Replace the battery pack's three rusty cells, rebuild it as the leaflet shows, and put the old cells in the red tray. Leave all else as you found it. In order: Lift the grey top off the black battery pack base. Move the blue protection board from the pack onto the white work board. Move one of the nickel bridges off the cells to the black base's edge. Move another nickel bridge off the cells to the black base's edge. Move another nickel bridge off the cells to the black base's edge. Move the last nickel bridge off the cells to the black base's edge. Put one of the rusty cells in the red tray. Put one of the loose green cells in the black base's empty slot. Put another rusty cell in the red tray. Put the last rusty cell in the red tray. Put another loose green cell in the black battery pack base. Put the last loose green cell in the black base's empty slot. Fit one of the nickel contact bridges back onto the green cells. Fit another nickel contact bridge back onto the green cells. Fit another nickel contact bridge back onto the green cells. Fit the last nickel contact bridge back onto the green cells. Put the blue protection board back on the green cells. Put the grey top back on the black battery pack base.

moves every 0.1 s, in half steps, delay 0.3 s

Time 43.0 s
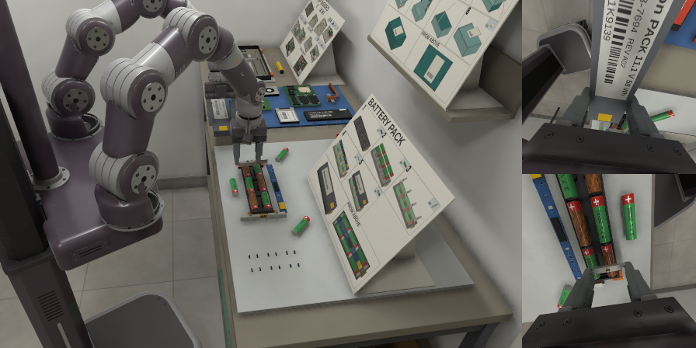C537 R493680506499600507401500484051e464574463 L474675545506594466599500516059e428576533

hold
hold
hold
R498506501
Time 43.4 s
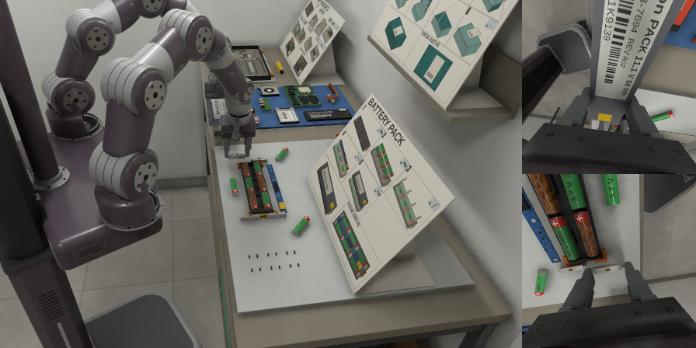C537 R487683515497599514401500484051e462576465 L474675545506594466599500516059e428576533

R499516503497500499500
R498520501
R499518498
R498514496
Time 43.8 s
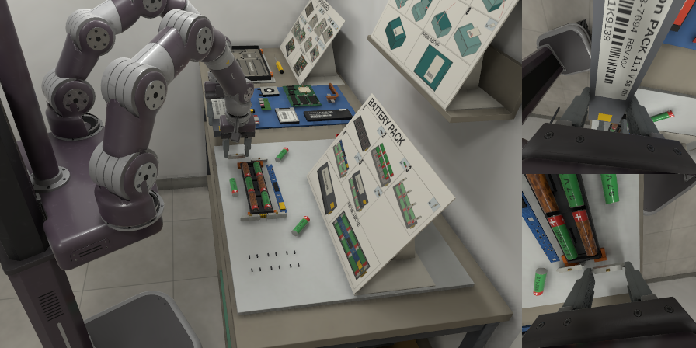C537 R487684515497599514401500484051e463577466 L474675545506594466599500516059e428576533

R500510496
R500504496
hold
hold
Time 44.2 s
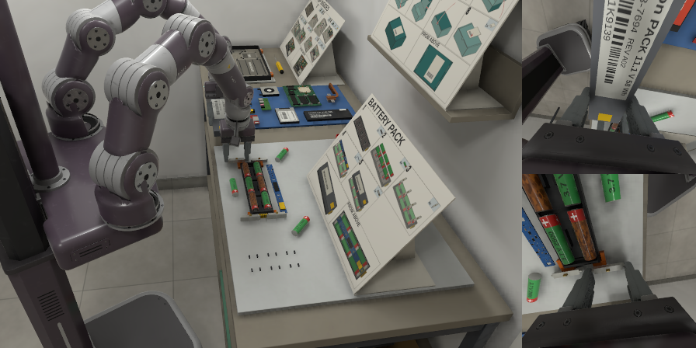C537 R487687515498599513401500484051e463579468 L474675545506594466599500516059e428576533

R498498496500500500510
R498498496500500500508
hold
hold
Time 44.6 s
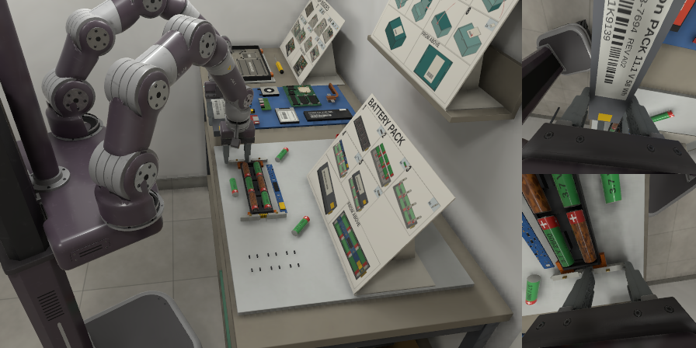C537 R487688515498599513401500484052e464579468 L474675545506594466599500516059e428576533

R500496500
R500484500
R499468498
R498460496
R498464496
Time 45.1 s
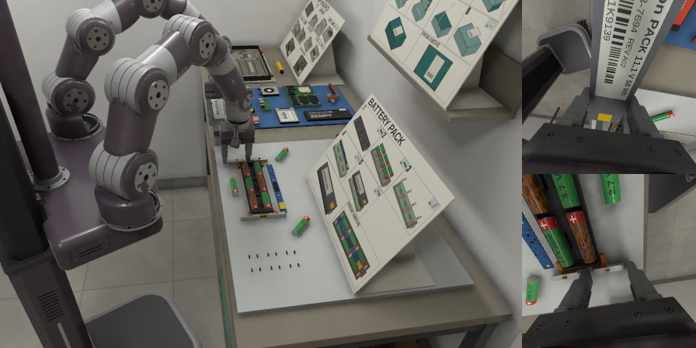C537 R487688515498599513401500484059e463579467 L474675545506594466599500516059e428576533

R499478498
R500492500
R500498500
hold
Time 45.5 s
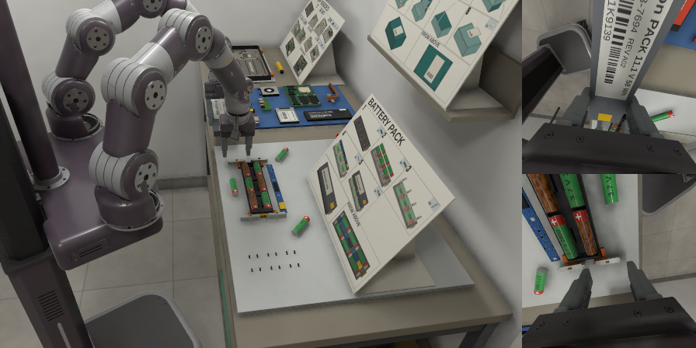C537 R487680515498599513401500484059e462575465 L474675545506594466599500516059e428576533

B500500501
B501501508
B501502521
B502503537
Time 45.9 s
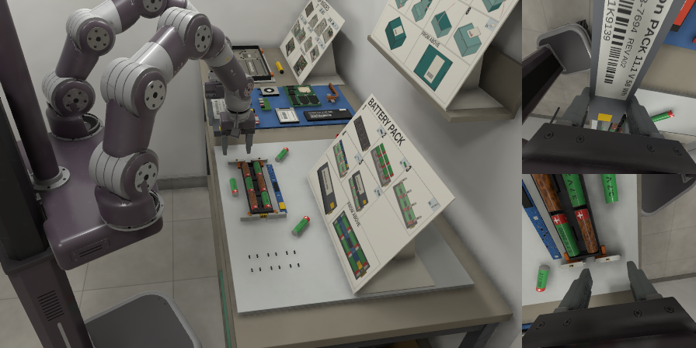C537 R487680515498599513401500484059e462575465 L474675545506594466599500516059e428576533

B503504551
B504505562
B504506570
B505506574
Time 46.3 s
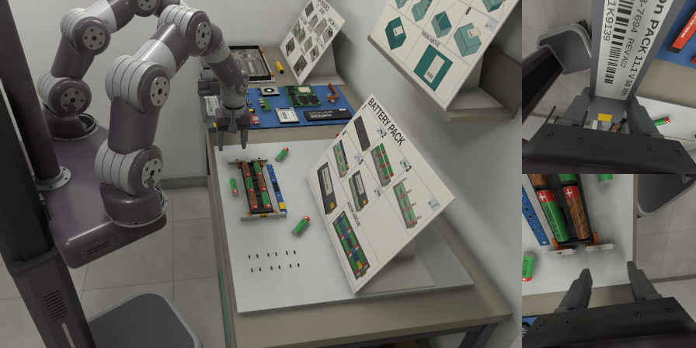C537 R481680525496599513403500475059e460575473 L465675553509594467597500525059e420576537

B505506575
B504506572
B504505566
B503504556
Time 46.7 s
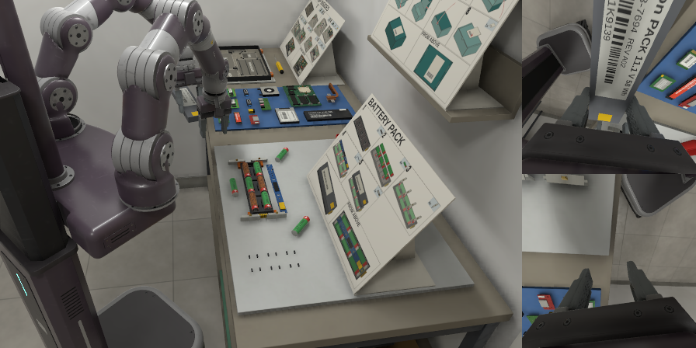C537 R464680544494599512410500455059e455575489 L442675569516594469590500545059e402576543

B503504543
B502503528
B501501513
B501499510
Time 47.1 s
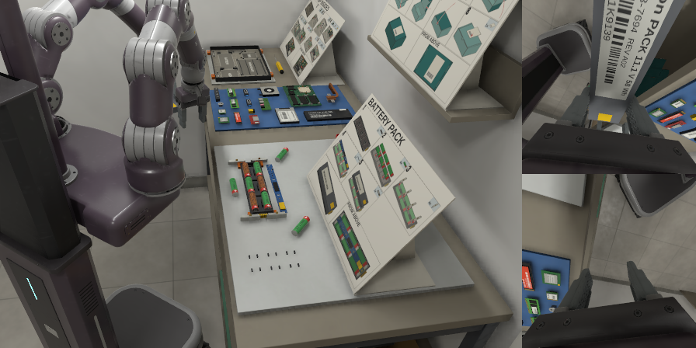C537 R448680556492599510419500441059e447575500 L422675577521594472581500559059e387576545

B503498520
B505498536
B507497550
B508497561
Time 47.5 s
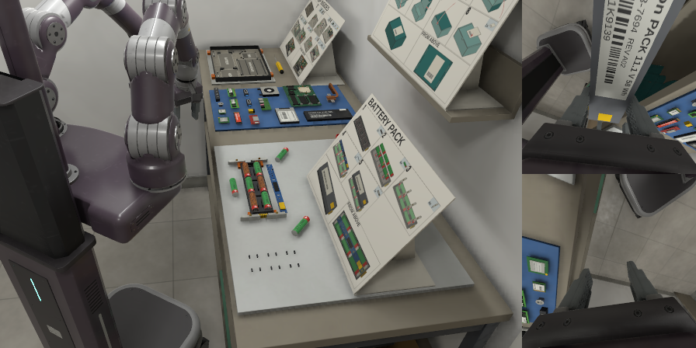C537 R443680559491599510422500438059e446575503 L417675579522594473578500562059e383576546

B510496569
B510496574
B510496575
B510496572
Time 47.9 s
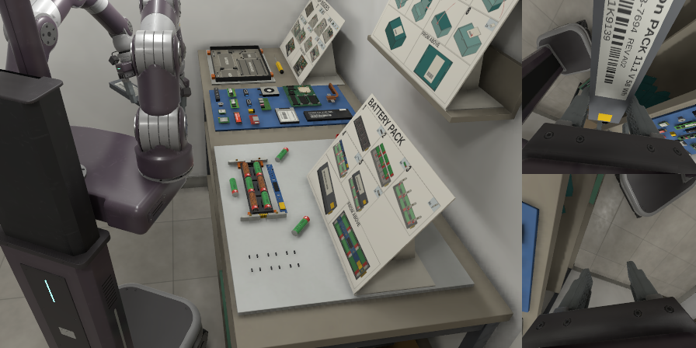C537 R428680569490599509433500425059e440575514 L399675584526594477567500575059e371577545

B509497566
B508497557
B506498544
B504498529
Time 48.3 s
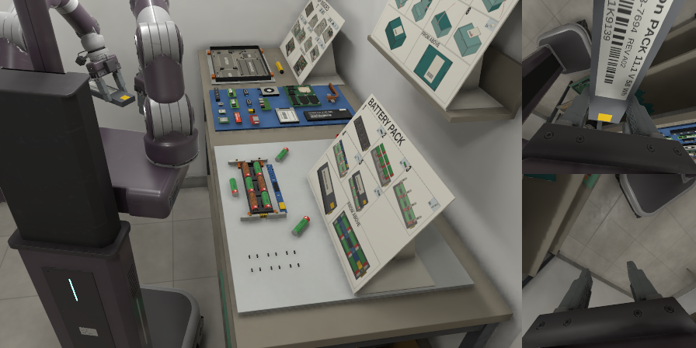C537 R408680576488599506450500413059e431575525 L377675585530594483550500587059e357576541

B502499513
hold
hold
hold
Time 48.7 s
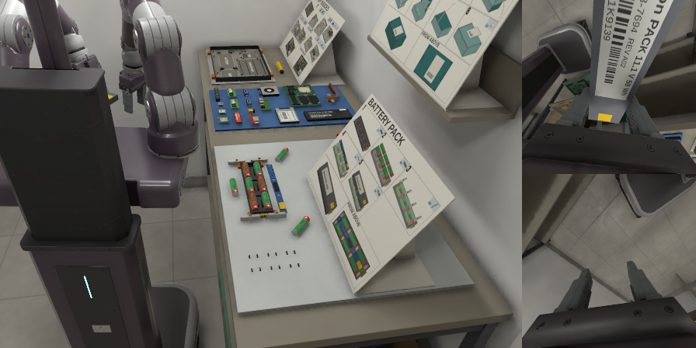C537 R399680578488599505458500409059e426575529 L366675584532594486542500591059e351576539

hold
R510476490500504500465
R526456477500508500500
R553458456499514498500
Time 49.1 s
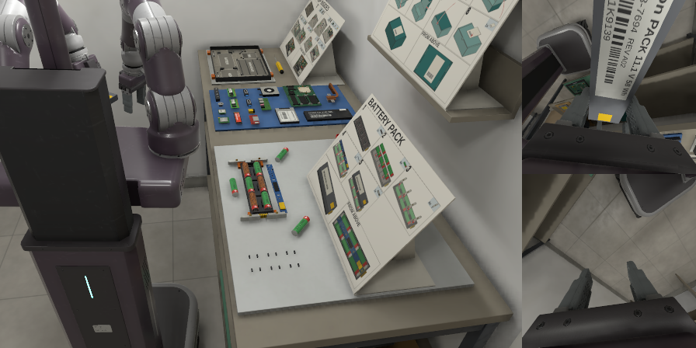C537 R399680578488599505458500409059e426575529 L366675584531594486542500591059e351576539

R576476439496520497500
R588490431496526497500
R590496427496526497500
R590500427495526496500
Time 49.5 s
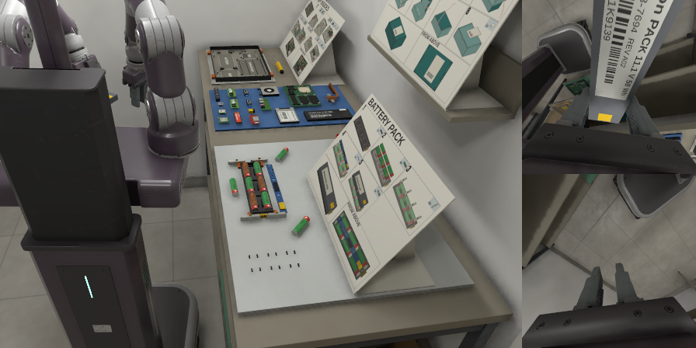C537 R409673571489599506450499413024e433567521 L366675584531594486542500591059e351576539

R590500427495526496500
R590500427495526496500e536474461 Le500502500
R589500425495526496500
R590500427495526496500
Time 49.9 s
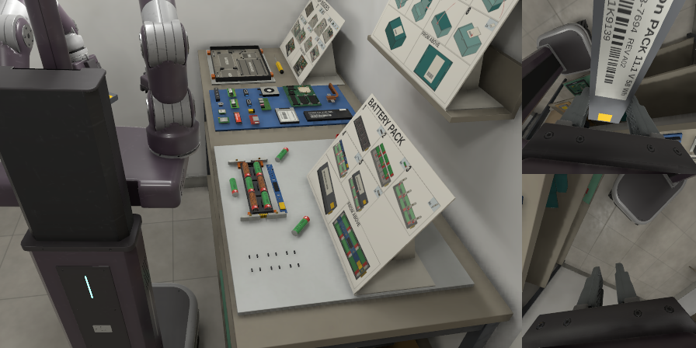C537 R427673556491599506435498424024e441561510 L367675584531594486542500591059e351577539

R589502425495526496500
R590500427495528496500
R589500425495528496500
R589502425495526496500
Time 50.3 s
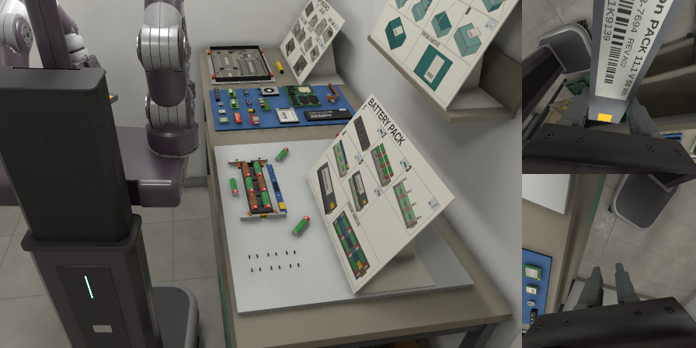C537 R445673541493600505422498438024e448557501 L367675584531594486542500591059e351577539

R589502425494526494500
R590500427496526493500
R590500427496526493500
R589502425494526494500
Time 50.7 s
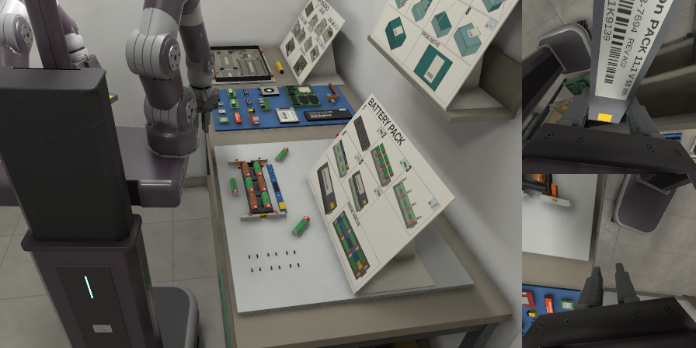C537 R464673527495600504411497454024e453556492 L367675584531594486542500591059e351577539

R589504425493526495500
R589508425493526495500
R585516430494526494500
R562532446495518496500
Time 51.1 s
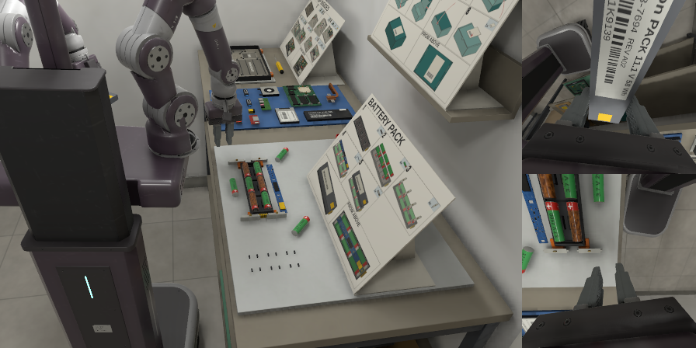C537 R482674512497600503404498471024e457556490 L367675584531594486542500591059e351577539

R537542467495510496500
R516530483
R505510493498502496500
hold
